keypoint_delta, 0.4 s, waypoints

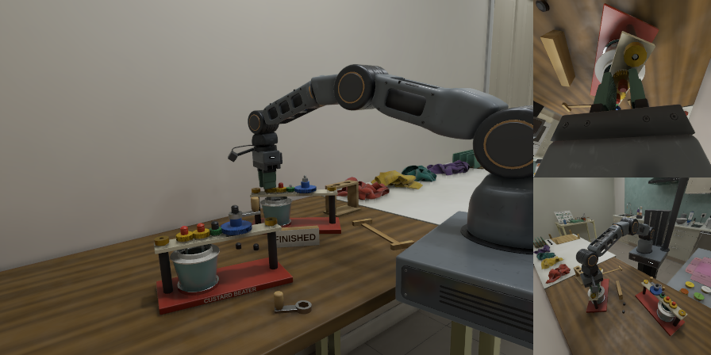R -11 219 1022, 0 100 0, -38 0 92, 23. Base. Camera 365, -1 19 98, 100 6 0

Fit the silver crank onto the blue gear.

R501472490507500478492500522 B500500500
